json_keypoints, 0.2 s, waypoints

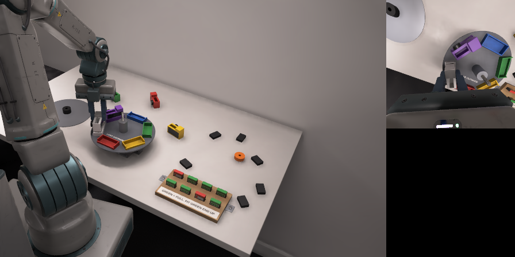R 433 90 113, -5 -2 -100, 28 -96 0, 23. Camera -363 -355 759, 78 14 -61, 23 -97 8
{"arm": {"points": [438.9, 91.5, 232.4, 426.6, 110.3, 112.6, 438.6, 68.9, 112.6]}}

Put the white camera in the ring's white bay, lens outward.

{"arm": {"points": [432.4, 88.8, 222.1, 427.4, 104.8, 102.0, 436.9, 72.1, 102.1]}}
